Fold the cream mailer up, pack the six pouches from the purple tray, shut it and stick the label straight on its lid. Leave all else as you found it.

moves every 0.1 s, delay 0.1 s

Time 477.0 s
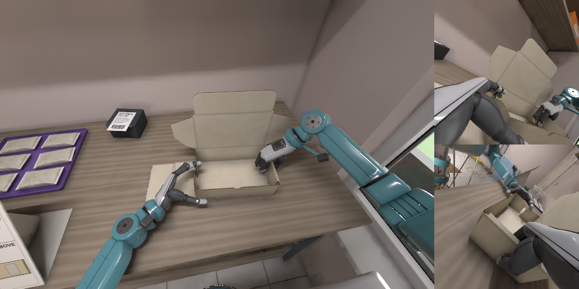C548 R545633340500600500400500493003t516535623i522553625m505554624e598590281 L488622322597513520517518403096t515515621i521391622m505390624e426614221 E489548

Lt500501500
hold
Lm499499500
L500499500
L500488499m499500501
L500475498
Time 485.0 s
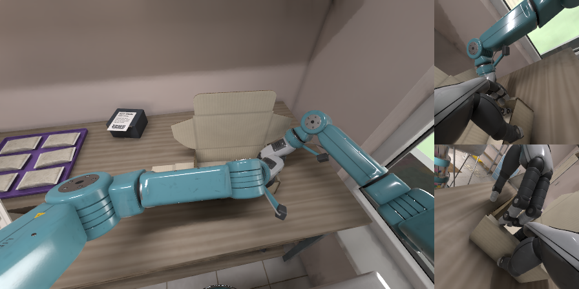C548 R545633340500600500400500493003t514535623i520552624m502553624e598590282 L539618320513598514438519424061t515491625i522416625m504416626e444576284 E489548

L496513502
hold
Rt503531486i499476486
Rt502524490i499480489m502493496
Rt501520493i499483492m502494498
Rt501517494i499485493m502496498
Rt500515496i498486494m501497499
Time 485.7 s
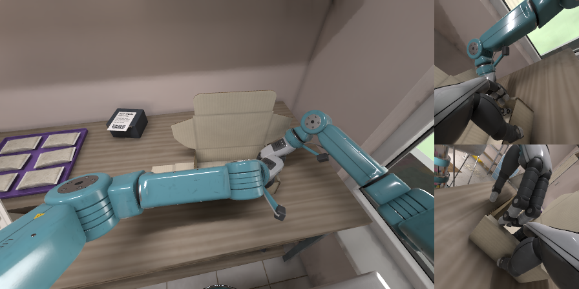C548 R545633340500600500400500493004t514534624i522552625m504553625e598590282 L538618320513598514438519424061t515491625i521415625m504416626e444577284 E489548

Rt500513496i498487494m501498499 Li499501501
Rt501512496i501489495m500499499
Ri501490495
Rt501511497i500490496
Rt501510497
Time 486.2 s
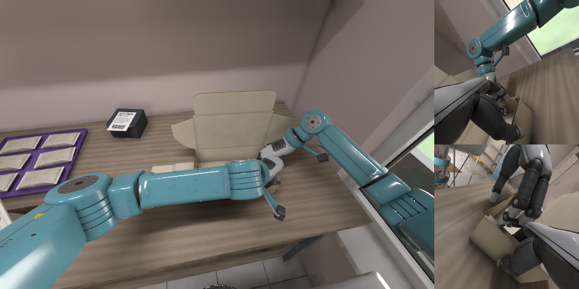C548 R545633340500600500400500492005t514534624i521553625m504554625e598590282 L538618320513598514438519424061t515491625i521415625m504416626e444577284 E489548

Ri500490496
Ri500491496
hold
Rt502509498m500499500
hold
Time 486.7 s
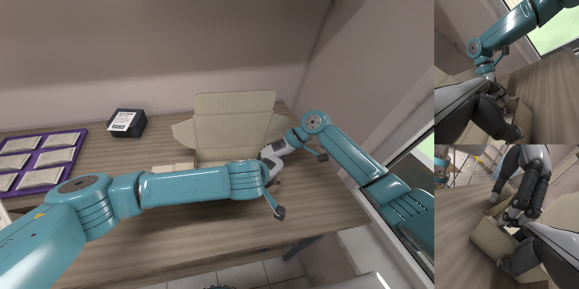C548 R545633340500600500400500492005t514533624i521553625m504554625e598590282 L538618320513598514438519424061t515491625i521415625m504416626e444577284 E489548

L497508502
L498503501
L500499501
L501495501i498502500
L501490500
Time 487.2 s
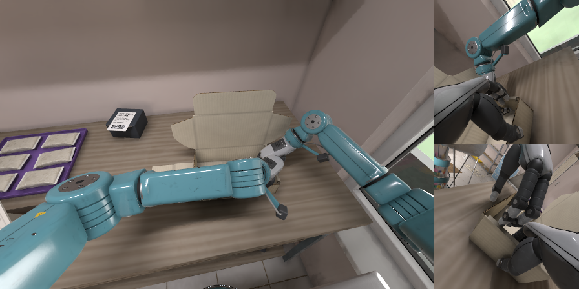C548 R545633340500600500400500492005t514533624i521553625m504554625e598590281 L538617319511599512438516423061t515491625i521415626m504416626e445576284 E489548

L500487499i500501500
L500492499i501499500
L500497500
hold
hold
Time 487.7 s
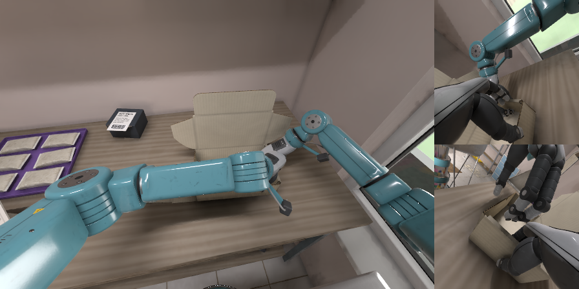C548 R545633340500600500400500492005t514533624i521553625m504554625e598590281 L538613319510599512438515423060t515491625i521416626m504416626e445574285 E489548

Rt502507498i499493497
Rt501502499i500498499m500499500
Rt500499500i500501500m500501500
Rt500499500i500501500m500502500
Rt500498500i500502500m500503500
Rt500498500i500502500m500503500
Rt500495500i500507500m500507500
Rt501495500i500510500m500509500
Rt501498500
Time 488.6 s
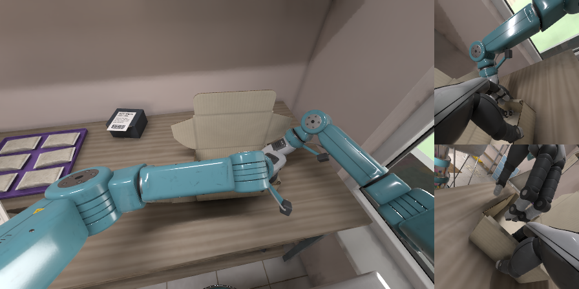C548 R545633340500600500400500492014t514529624i521557625m504559625e598590281 L538613319510599512438515423061t515491625i521415626m504416626e445574285 E489548

hold
hold
hold
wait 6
Rt500495500i500506500m500506500 L487488503500503501500
R500498500t500489500i500512500m500511500 L472478507499506501500e469478510
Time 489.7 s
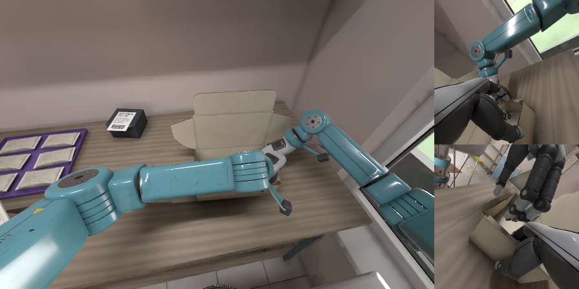C548 R545633340500600500400500492024t515527624i521566625m504566625e598590281 L538613319510599512438515423061t515491625i521415626m504416626e445574285 E489548

R500485500t500488500i500512500m500512500 L458482510499508501500e456475508
R500471500 L450493511498510502500
R500465500 L446499510498512502500
R499465500 L445500509498514502500
R495465499500501500500 L445500506499515501500
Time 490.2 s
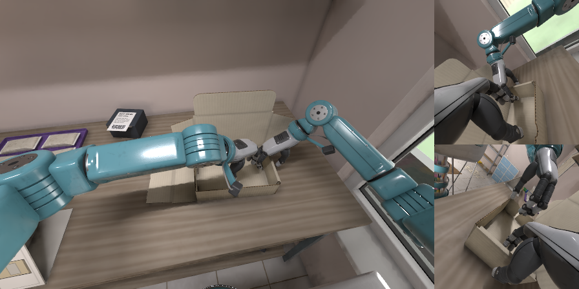C548 R545623340500600500400500492049t515515624i521579625m504579625e599587283 L516607324509599508426512434061t515491625i521415626m504416626e423565287 E489548

R488466498501501501500 L445500503499517501500
R473473495503502502500 L445501501499518500500
R462482493504502502500 L445501500499518500500
R472492494 L444501500500518500500
R489498498501501501500 L448501500500517500500
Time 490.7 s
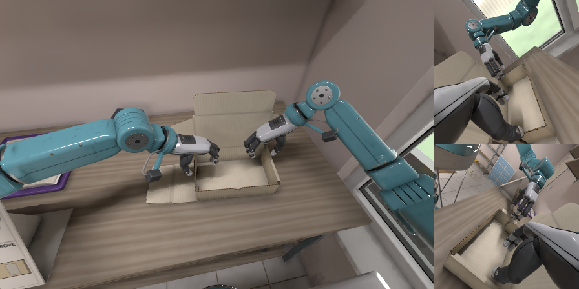C548 R534608338498600504400499495049t515515624i521579625m504579625e597586287 L486607326510599505409511460061t515491625i521415626m504416626e398559278 E489548

L468502499499511500500
hold
hold
L501500500500500501500
L500500500
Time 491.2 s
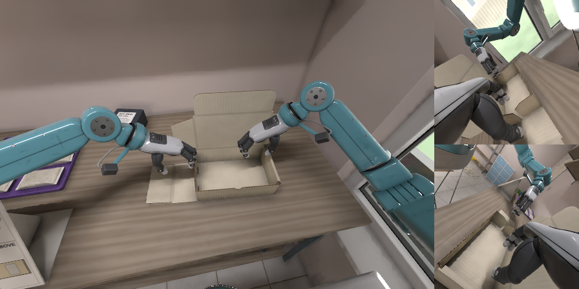C548 R531607338498600505400498496049t515515624i521579625m504579625e596586287 L472608326511599503404511475061t515491625i521415626m504416626e391559272 E489548

hold
Le502510499
Le505523496
Le509530494
R500499500 Le512531493
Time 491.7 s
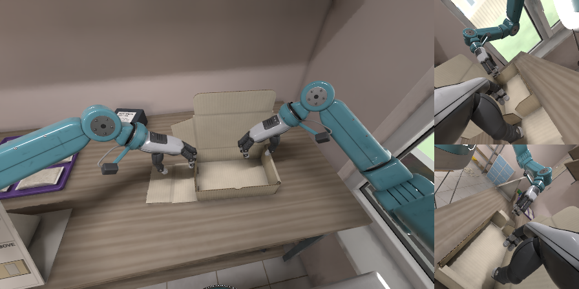C548 R531607337498600505400498496049t515515624i521579625m504579625e596586287 L472607325510599503404511475061t515491625i521415626m504416626e392563271 E489548

Le515531494
Le517531494
Le520530494
L500500501e523529494
Le525527495
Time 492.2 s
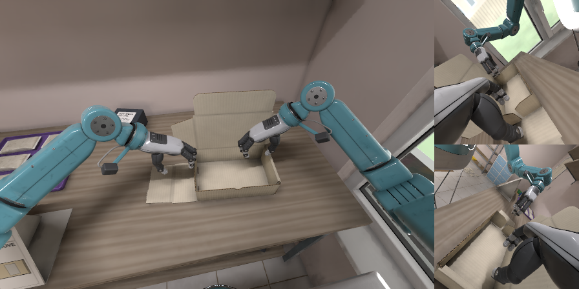C548 R531607338498600505400498496049t515515624i521579625m504579625e596586287 L472607325510599503404511475061t515491625i521415626m504416626e400580267 E489548

Le528526495
Le531524495
L500500499e531520496
Le520512498
L500500500
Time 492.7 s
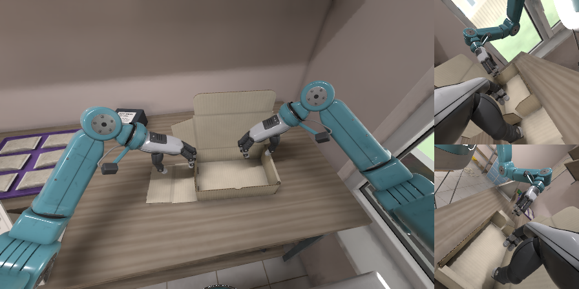C548 R531607338498600505400498496049t515515624i521579625m504579625e596586287 L472608326511599503404511475061t515491625i521415626m504416626e416594265 E489548

hold
hold
hold
Lt500501500i500498500m500503499
Lt500507501i498491501m500517492
Lt500515500i496484500m501533475
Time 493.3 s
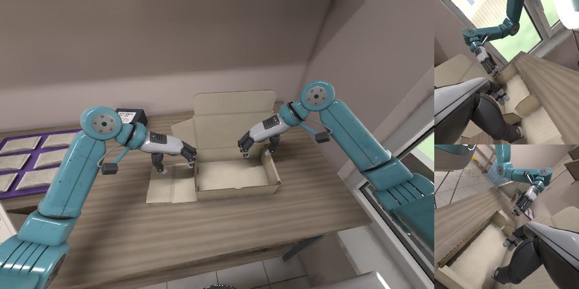C548 R531607338498600505400498496049t515515624i521579625m504579625e596586287 L472607326510599503404510475060t515491625i521415626m504416625e417595264 E489548

Lt500518499i495483498m502534459
Lt501514497i497489497m502522460
Li498495498
hold
Lm500500496
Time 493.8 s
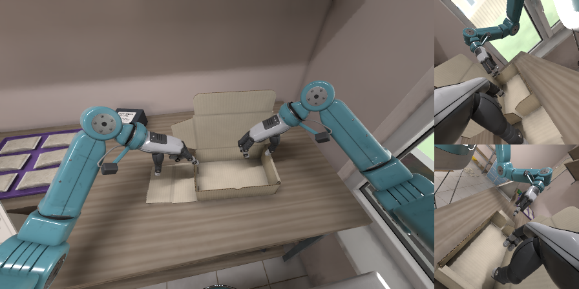C548 R531607338498600505400498496049t515515624i521579625m504579625e596586287 L472607326510599503404510475070t515511623i516397625m506456581e417595264 E489548

Lt501500500m500500498
hold
hold
Lt499500500
hold
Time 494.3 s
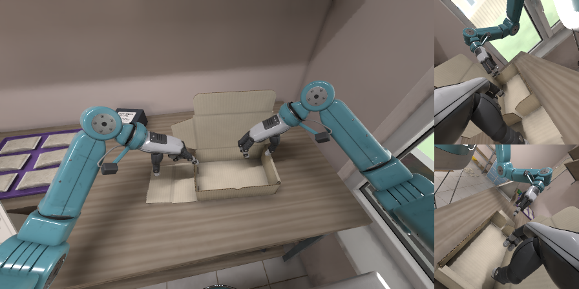C548 R531607338498600505400498496049t515515624i521579625m504579625e596586287 L472607326510599503404510475070t517512623i515396624m506456574e417595264 E489548

hold
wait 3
R488516499t500498500i500502500m500502500 L481505502500501500500t500492502i500503501
R477532498t500492500i500507500m500507500 L463510504500502501500t500487501i500509501
R480537498t500487500i500513500m500512500 L455512505t500485500i500513501
R490534499t500484500i500516500m500516500 L456512505499501501500t500488495
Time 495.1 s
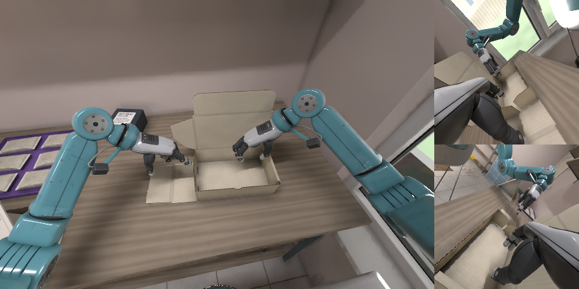C548 R527613337498600505400498496054t515512624i521581625m504582625e593589287 L464610327509600503403510476062t515505624i515400626m506456574e413594263 E489548

R497531500500500500500t501483499i500516500m500517500 L461518506499502501500t500489488i500505498
R500530500t501485499i500511500m500515500 L466526508t500489484i500506490
R500527500i500507500 L475535510t500490487i500511483
R500524500t500496499i500504499 L484537509t500494493i501510484
R500519500 L493525506i501509491
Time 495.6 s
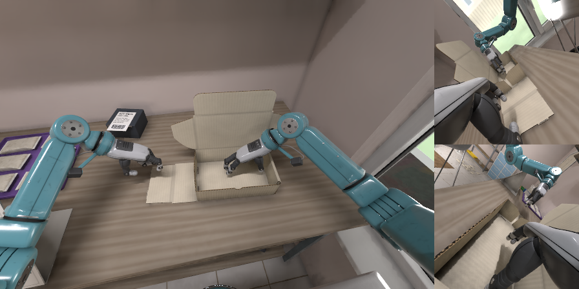C548 R524630337498600504400498496096t515488623i521604625m504605626e590594283 L445622331509600501403509478032t516485609i515418617m506456574e407592260 E489548

R500515499 L498509502t501496499i501503497
R500512500 Li501503499
R501512500 Li500502499
R501513499 Lt500494499i501507498m500500498
Lt500501500i500501500m501500500
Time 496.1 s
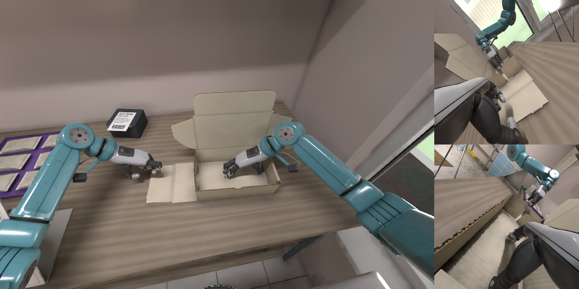C548 R524636338496600506400497496096t515487623i521606624m505606625e589596282 L443628332509600502403509478023t517479606i517427607m506456574e408593261 E489548

Rt500502501m499502501 Lt500496499i501505499m500500499
Lt500502500i499497501m500500501
Rt500503501
hold
Rt500503501m499503501 L500500502
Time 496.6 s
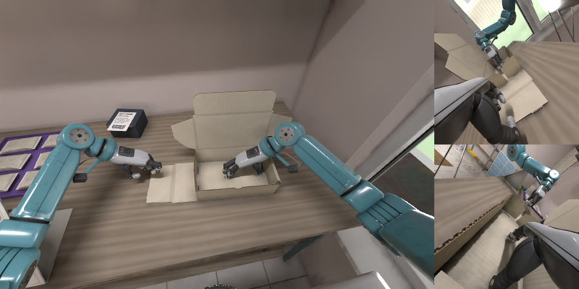C548 R524636338496600506400497496096t515486623i521606624m505605625e589596282 L443628332508600502403509478021t517478606i517428607m506456574e408593261 E489548

L500500503
Rt500504501
L500501502
hold
Rm498503501
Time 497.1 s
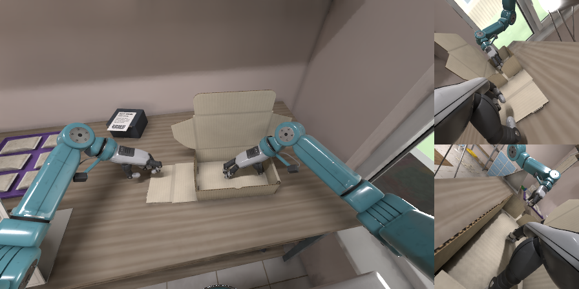C548 R524636338496600506400497496096t515486622i521606624m505606625e589596282 L443628333508600502403509478022t517479606i517427607m506456574e408593261 E489548

hold
Rt500505502
hold
Rm499504501
Rt500505501 L500503501
L501508501
Rt500505501m498504500 L502511501
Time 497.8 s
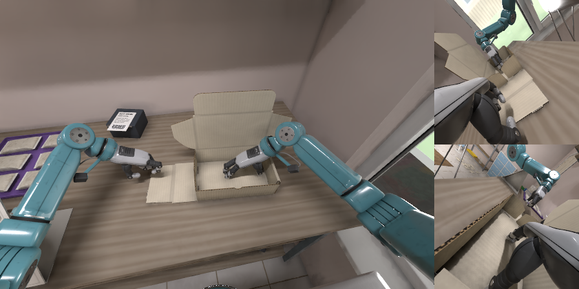C548 R524636338496600506400496496096t515487623i521606624m504606626e589596282 L443629333508600502403509478022t517479606i517427607m506456574e408593261 E489548

L502512501
L501512501
R500513500 L501512501
Rt501506501 L501512501
Rt500507501 L502512501
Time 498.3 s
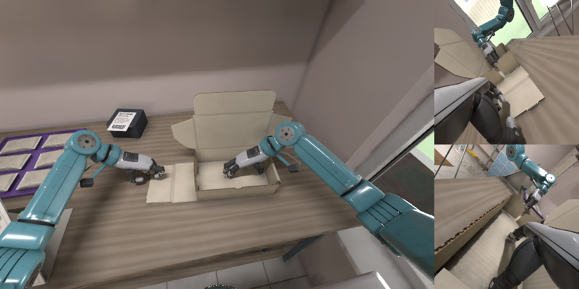C548 R524636338496600506400497496096t515487622i521606624m504606626e589596282 L444635332508600502403509478022t517479606i517427607m506456574e409594261 E489548

L502511501
Rt500505501m498503500 L501510501
L501509501
Rm498502500 L501508502
L503507502
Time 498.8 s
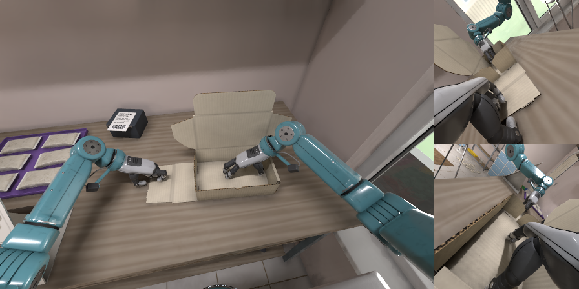C548 R524636338497600506400497495096t515488622i521606624m504607625e589595282 L445640332509600502403509478022t517479606i517427607m506456574e410595260 E489548

L505504502
Rm498502501 L506502502
L506501502t500500501
Rm498501501 L505501501
hold
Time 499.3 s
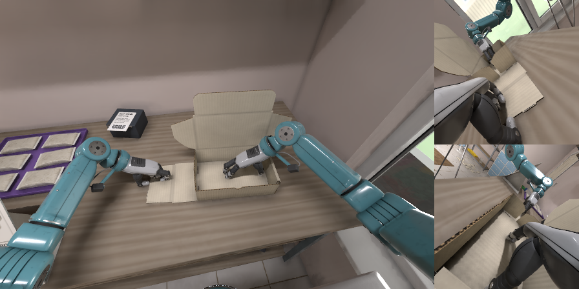C548 R524636338497600506400497495096t515488622i521606624m504607625e589595282 L447641333508600502403508478022t517479606i517427607m506456574e412596260 E489548

L501502501
Rt500505501
L501500501
L502497501
L503492502
L503489502t501499499
Rt499505501 L505486502
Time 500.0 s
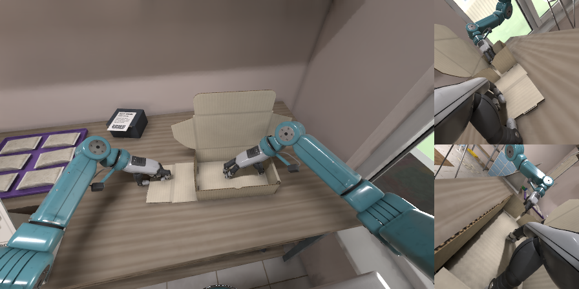C548 R524636338497600506400497495096t515487622i521606624m504607625e589595282 L448639332508600502403508478023t516480607i517427607m506456574e412596260 E489548

Rm497501501 L508484502500500499500
L512482502500500498500t501497498
L515481502500500497500
L518481503501500496500
Rm498501501 L522484503501500495500t502496498
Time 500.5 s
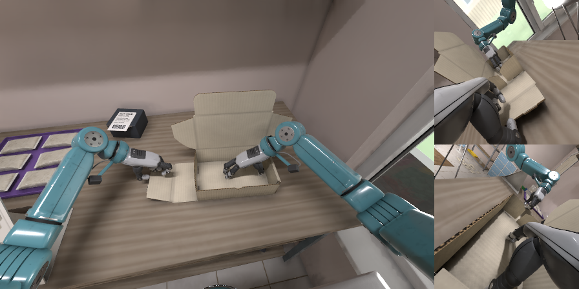C548 R524636338497600506400497495096t515487622i521606624m504606625e590596282 L451630333510599502403510478024t516481607i517427607m506456574e412595262 E489548

L525488503500500495500
L526493503500500496500t501496499
L527498504t501497500
L527501504t501498501
L521503503t501500502
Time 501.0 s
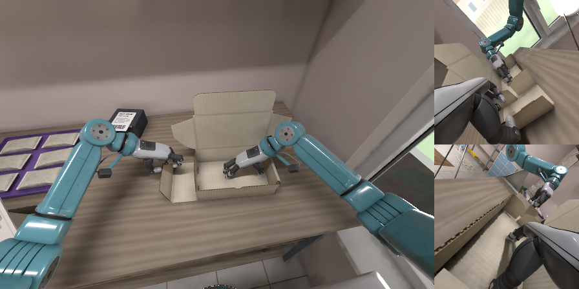C548 R524636338497600506400497495096t515487622i521606624m504607625e589596282 L463622334516599504404517479020t517477604i517427607m506456574e416595264 E489548

hold
L495496501t501503503
L480483501499500501500
L467475501499500503500t500503502
L458477501499500505500t499502500
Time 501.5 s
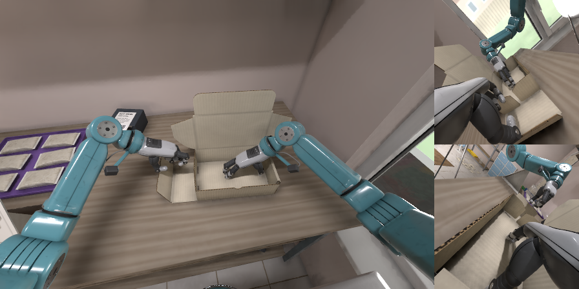C548 R524636338497600506400497495096t515487622i521606624m504607625e589595282 L465618334515599504404516478020t518477607i517427607m506456574e416594265 E489548

L464486501498500504500
L482494502499500502500t499500499
hold
hold
hold
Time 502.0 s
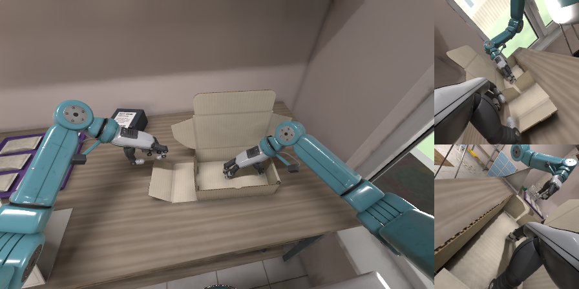C548 R524636338497600506400497495096t515487622i521606624m504607625e589596282 L451611334510599503403510478022t517479607i517427607m506456574e409589266 E489548

hold
Rt500506501m499501501 L500502501
L500503502
Rm499500501
Rt500505501
hold
Rt500506501
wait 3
Rm498499501
hold
hold
Rt499506502
hold
Rm498499501
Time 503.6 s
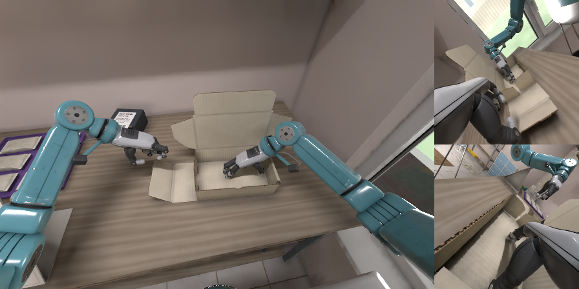C548 R524636338497600506400497495096t515487622i521606624m504607625e589595282 L451612334510599503403510478022t516479606i517427607m506456574e409589266 E489548

Rt499507501
Rt499506501
hold
Rm498499501
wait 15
Rm498499502
hold
hold
hold
hold
Rt500506501m498499501
hold
hold
Rt499506502
hold
Rt499507502
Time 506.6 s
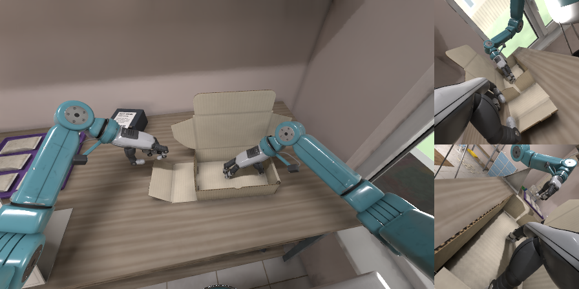C548 R524636338496600506400497495096t515487622i521606624m504606626e589595282 L451612334510599503403510478022t516479606i517427607m506456574e409589266 E489548

Rt499506501
hold
hold
Rm498499501
hold
Rm498499500
Rt500506501
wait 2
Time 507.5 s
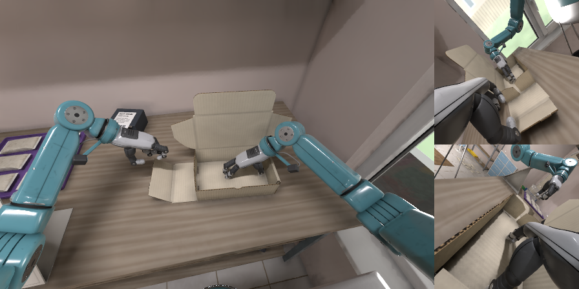C548 R524636338497600506400497495096t515487622i521606624m504607625e589595282 L451612334510599503403510478022t516479606i517427607m506456574e409589266 E489548

Rm498498502
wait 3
Rm499497502
hold
hold
Rt499507502
hold
hold
Rt499507502
Rt499507501
Rt499506501
hold
Rm498498501
Lt501502504i500497506m500500504
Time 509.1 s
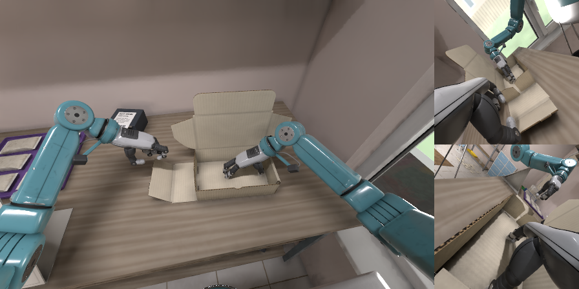C548 R524636338496600506400497495096t515487622i521606624m504606625e589596282 L451612334510599503403510478022t516479606i517427607m506456574e409589266 E489548

Rt499506501 Lt501510513i500486515m499499521
Lt501522517i501475516m498478542
Lt500529512i504473509m498445544
Lt501523504i505483502m499446528
Lt498512499i504493499m500461509
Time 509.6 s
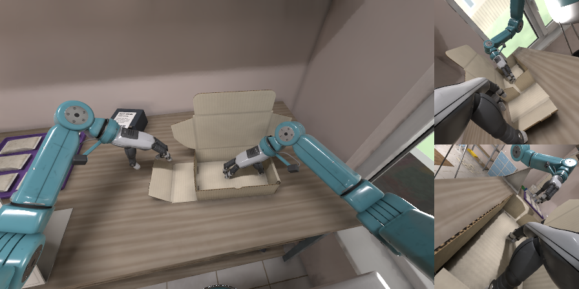C548 R524636338497600506400497495096t515487622i521606624m504607625e589596282 L451612334510599503403510478080t517505625i518397625m504422623e409589266 E489548

Lm500482500
hold
hold
Lt499501500
hold
hold
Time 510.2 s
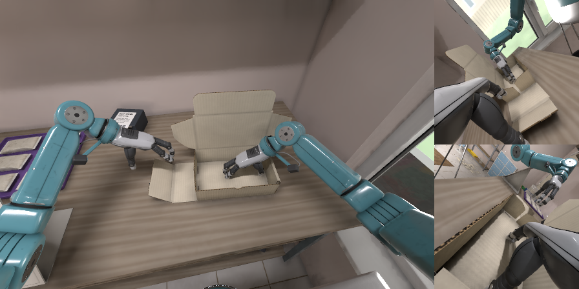C548 R524636338497600506400497495096t515487622i521606624m504607625e589595282 L451612334510599503403510478096t516512623i521397625m504394625e409589266 E489548

hold
hold
Rm499497501
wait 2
Lt500494501i500503500m500505500
Lt500488501i500509500m500510500
Lt500487501i500509500m500512500
Lt500489501i500506499m500512500
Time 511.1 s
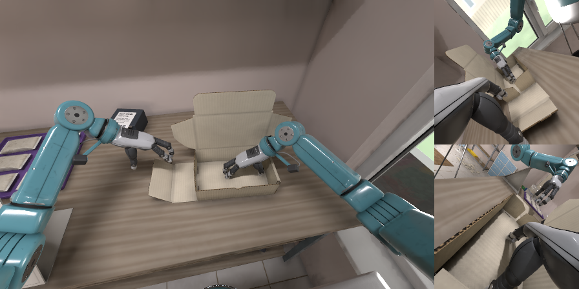C548 R524636338497600506400497496096t515487622i521606624m504607625e589595282 L451612334510599503403510478092t515508624i521402627m504399625e409589266 E489548

Lt500494499i500508499m500512500
Lt500496498i500510499m500512500
Lt500492499i500511500m500512500
Rm498496502 Lt500489500i500505500m500505500
Lt500495500i500505500m500504500
